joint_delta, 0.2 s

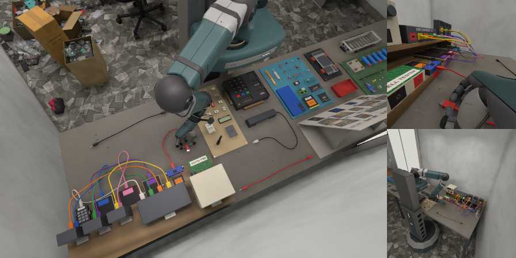R joints 56 90 129 -93 49, 276 -253 801, 61 -9 -79, -5 -100 8, 4, tips 18 32 107, 18 59 109, 7 45 63. Torso joints 800. Base. Camera 520 -355 1690, -33 18 -93, 40 92 3

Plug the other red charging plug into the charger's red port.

R498459536505501496t502523486i505478484m500500500 B500500500
